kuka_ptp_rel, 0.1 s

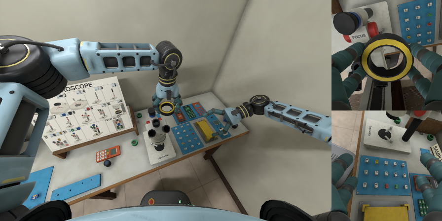R joints 77 71 -100 92 -32 67 147, 431 -223 992, -11 84 -52, 90 31 31, 88, tips 19 -52 131, 19 52 131, -19 52 131, -19 -52 131. L joints 111 13 -103 87 -69 83 -12, 455 -7 1094, 0 1 -100, 12 -99 -1, 55, tips 18 36 131, 19 -36 131, -19 -35 131, -19 36 131. Torso joints 765. Base. Head 0 50. Camera 131 -2 1460, 64 0 -77, 0 -100 0

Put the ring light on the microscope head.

R: PTP_REL {A1 -3.29, A2 -2.94, A3 -0.20, A4 -4.63, A5 5.10, A6 2.16, A7 0.04}
R: GRIP(87.7)
L: PTP_REL {A1 -0.70, A2 -4.02, A3 0.22, A4 -2.31, A5 -0.07, A6 -0.48, A7 1.73}
L: GRIP(40.6)
